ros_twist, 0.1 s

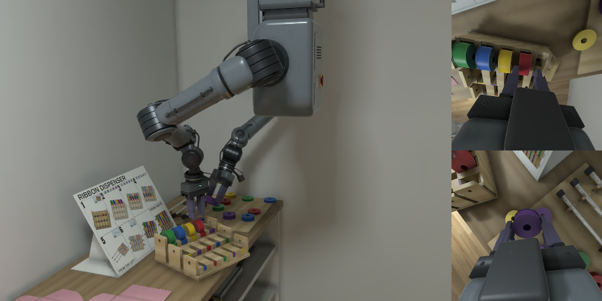R 359 -271 116, 29 48 -83, 84 -54 -2, 56. L 342 -39 135, -2 -3 -100, -47 -88 3, 34. Base. Camera -230 1409 677, 29 -94 -20, -96 -29 -3

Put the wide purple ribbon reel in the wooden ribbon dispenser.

right_twist: {linear: {x: -0.063, y: 0.141, z: 0.025}, angular: {x: 0.58, y: -0.38, z: 0.13}}
right_gripper: {position: 0.046}
left_twist: {linear: {x: -0.006, y: -0.129, z: 0.060}, angular: {x: -0.55, y: 0.29, z: -0.08}}
left_gripper: {position: 0.044}
cmd_vel: {linear: {x: 0.000, y: 0.000}, angular: {z: 0.00}}
